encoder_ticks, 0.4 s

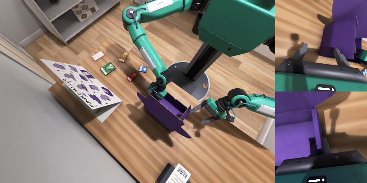R joints 86 32 -105 104 -121 70 -98, 626 -107 842, 39 0 -92, -2 -100 0, 9. L joints 83 55 -95 128 43 -60 93, 566 161 932, 61 -27 -75, 1 -94 35, 84. Torso joints 604. Base. Camera 864 -19 1628, -26 -23 -94, -65 76 -1
3030,2407,857,3226,670,2839,930,9,2987,2669,970,3503,2543,1366,3109,84,604,0,0,2048

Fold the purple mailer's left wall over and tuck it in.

3029,2407,851,3231,654,2837,932,0,2950,2618,990,3466,2513,1396,3153,85,604,0,0,2048
